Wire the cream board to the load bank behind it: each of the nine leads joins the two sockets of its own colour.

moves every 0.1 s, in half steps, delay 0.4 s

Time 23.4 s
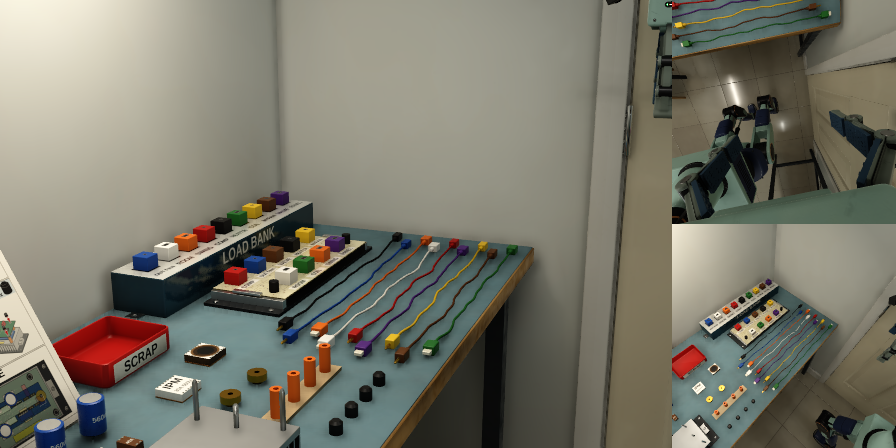C516 R618545560500600500533500594138e663454488

hold
B502498499
B506493497
B512485493
B518478490
B523472487
B525469486
B526468485
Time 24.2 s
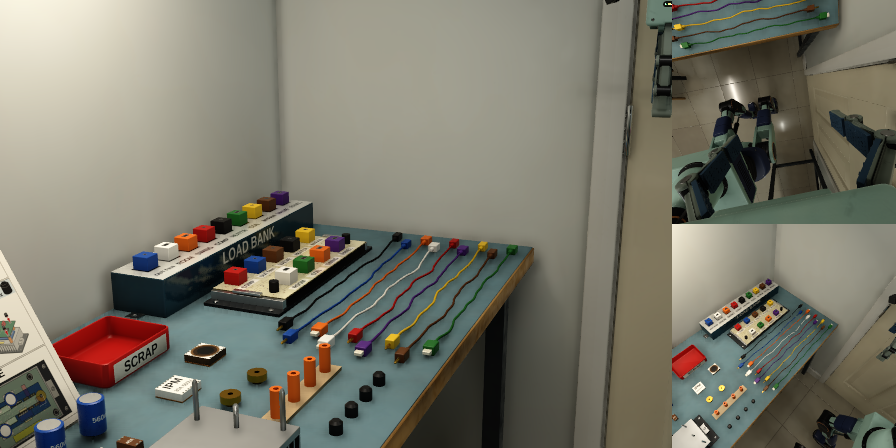C516 R617545564500600500534500594138e661454492

B527467485
B526468486
B523472487
B518478490
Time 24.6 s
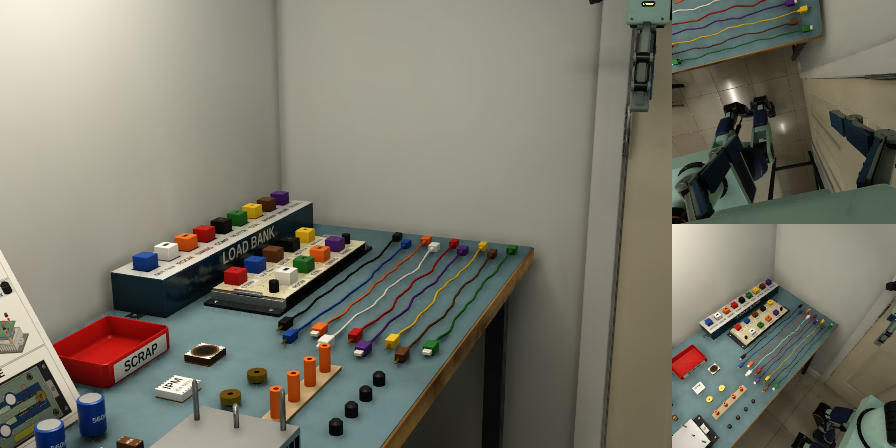C516 R615545583500600500539500592138e657454507

B513484493
B507491496
hold
hold
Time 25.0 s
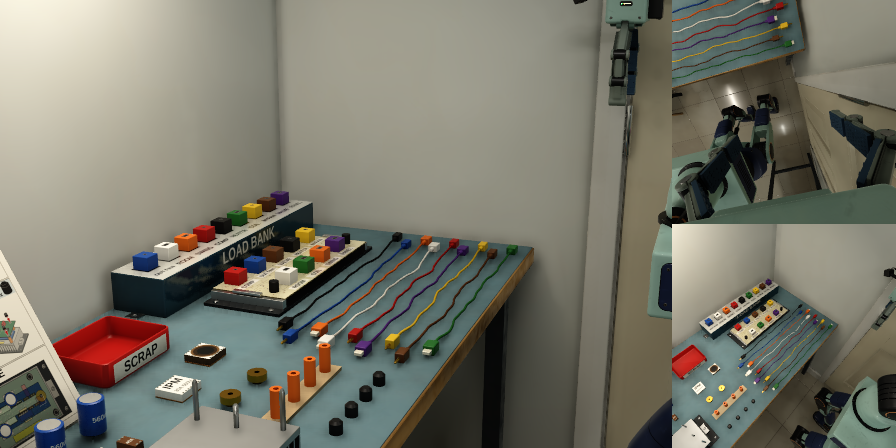C516 R614545597500600500542500591138e652454521

hold
hold
hold
R480502493502494499460
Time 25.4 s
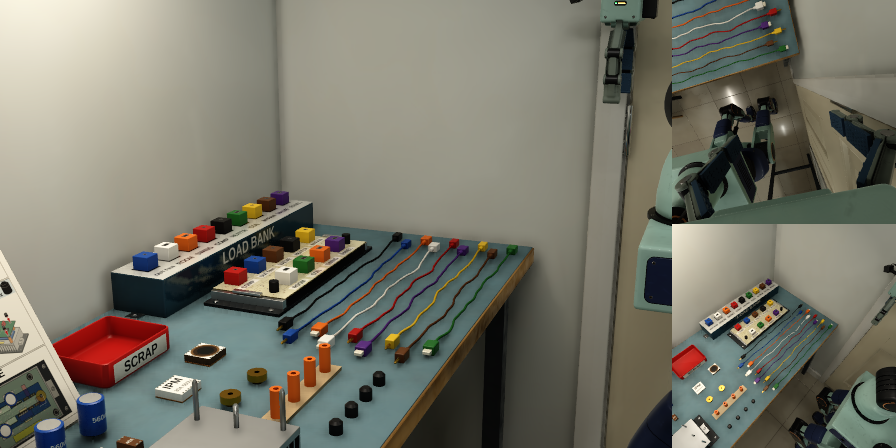C516 R614545600500600500542500591138e652454524

R455502484506488498460
R429506479511478494460
R407510478514466492460
R390518481516460488460
R383524489517460487460
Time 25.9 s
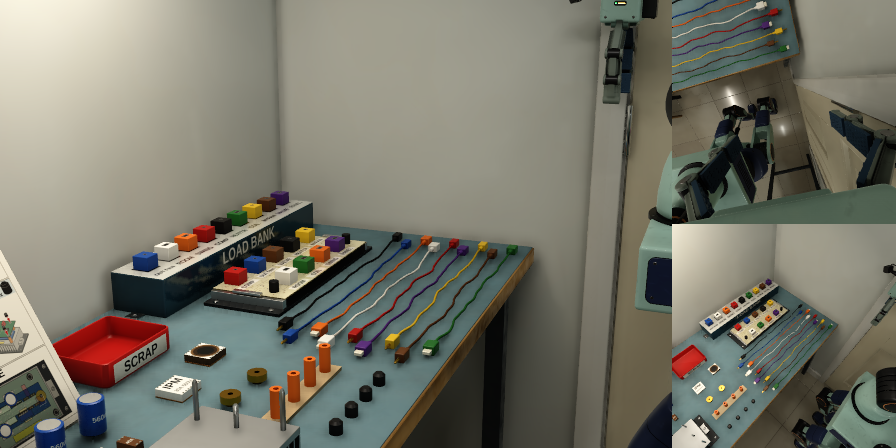C516 R611546599501600501540499592133e651454523

R383532502516458485460
R384538513513456485460
R397540526513460485466
R406542535515462483500e330514466
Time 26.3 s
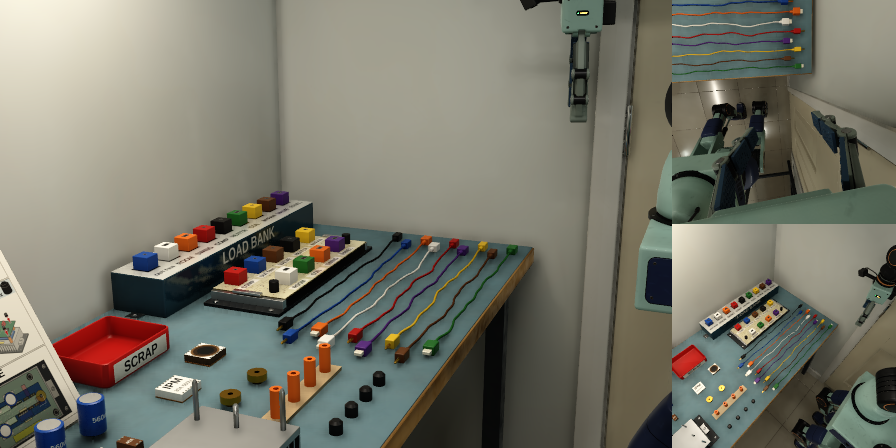C516 R587549595508599515511484598071e638450525

R410546547514462482500e341532481
R412554560513460480500e349546497
R416560567513460477500
R420564569513460477500
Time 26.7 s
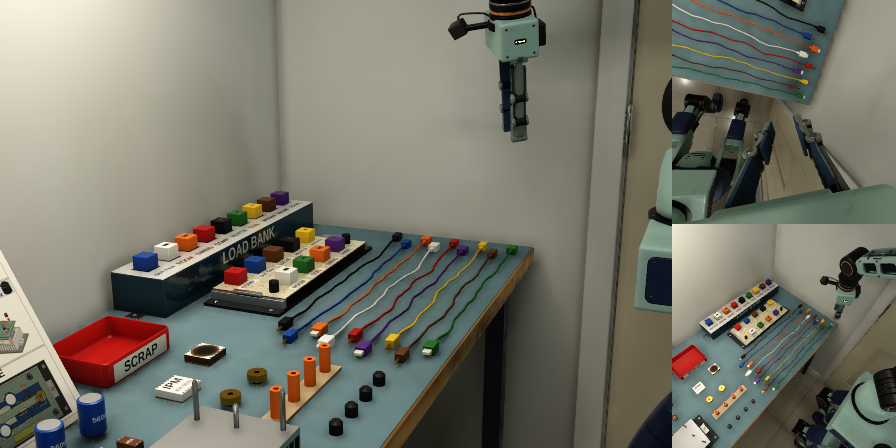C516 R566557598514595526482476595023e601449519

R422568570512460476500
R428572570512460473500
R431580568512462470500
R436584564511462469500
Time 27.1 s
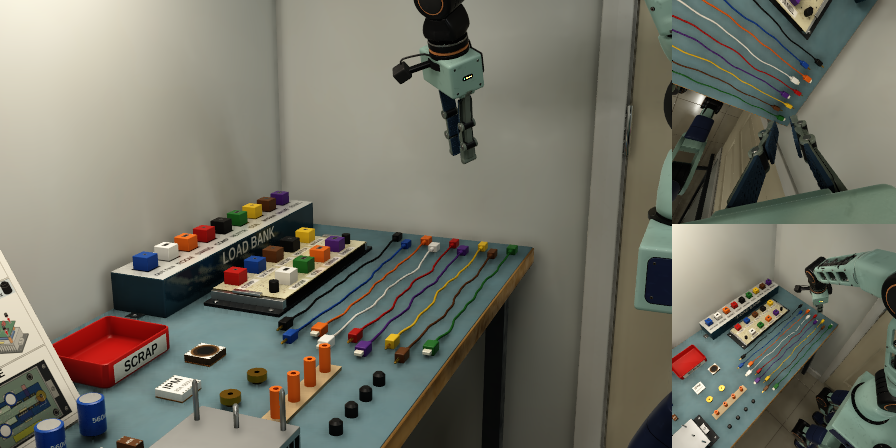C516 R547570611521589540450475583023e570461521

R444586558510464470500
R453590554508468471500
R467578543507476477500e449596512
R479564531505482484500e462578506
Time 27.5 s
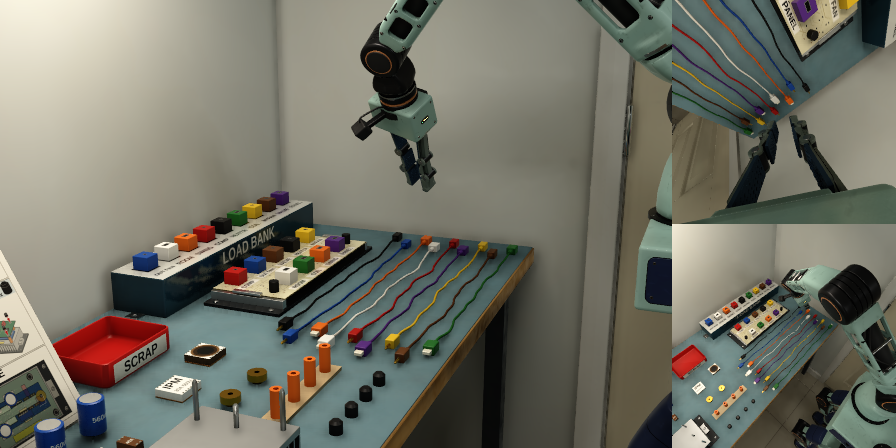C516 R532586625526581553424483563023e548482527

R487542520504488492500e479548506
R494522512
R498510507502498499500
R500502503
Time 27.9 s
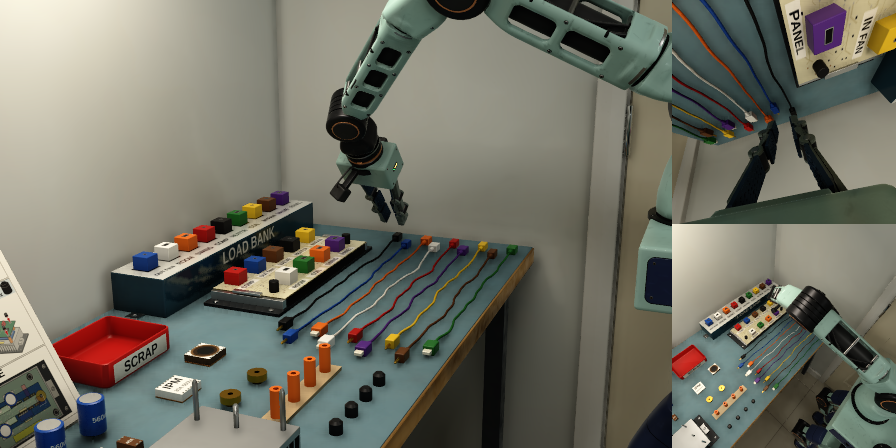C516 R523605635530572562411498546023e537503531

hold
hold
hold
R503500508
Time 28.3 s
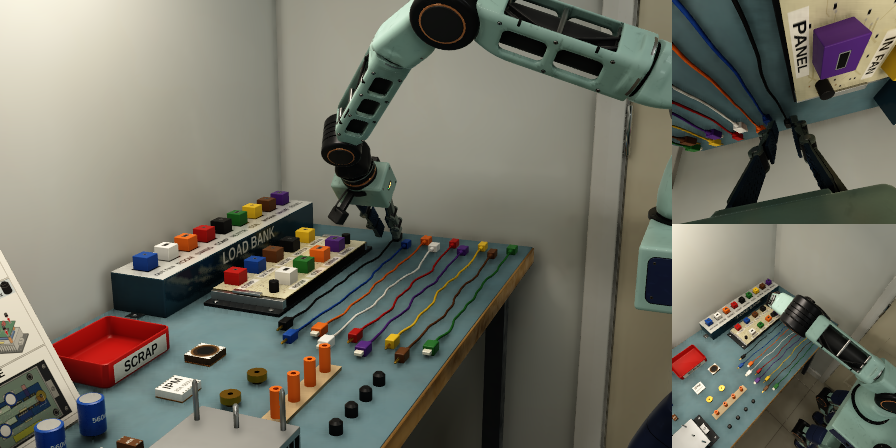C516 R521610637530571564409500542023e535506532

R506500518
R512504531
R513510540500500503500
R513516540
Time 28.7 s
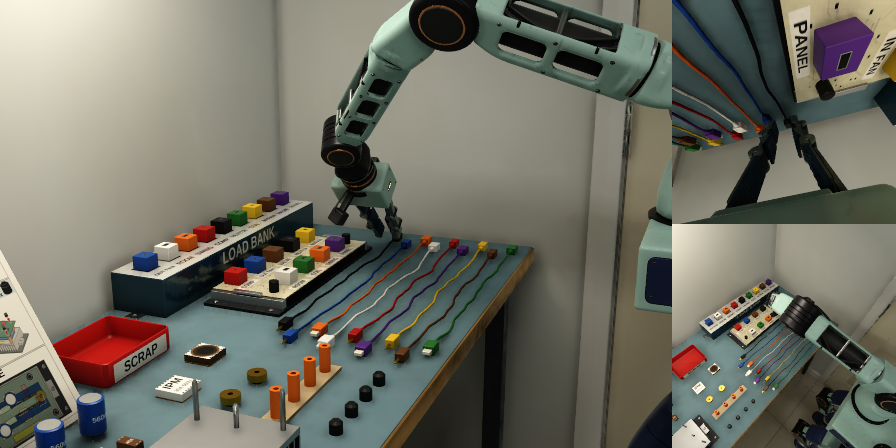C516 R521610637530571564409500542023e535506532

R512522536
R509524525
R507520515
R502510506
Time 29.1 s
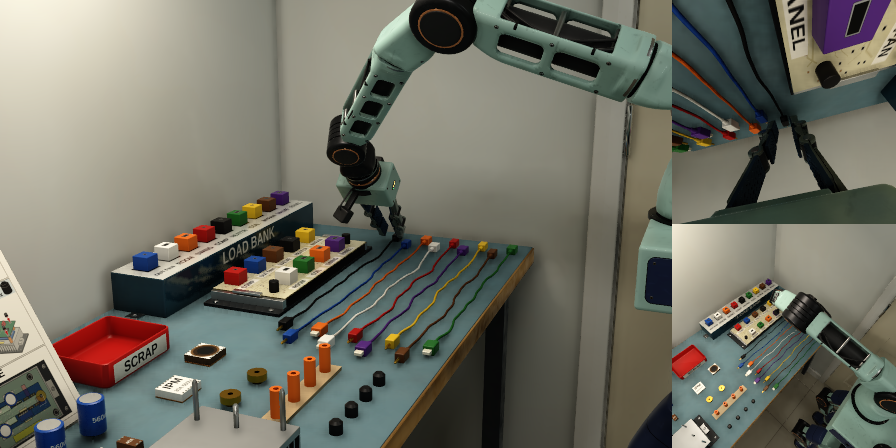C516 R524612645530571564409499542023e536508539

hold
R501508504500498500477
hold
hold
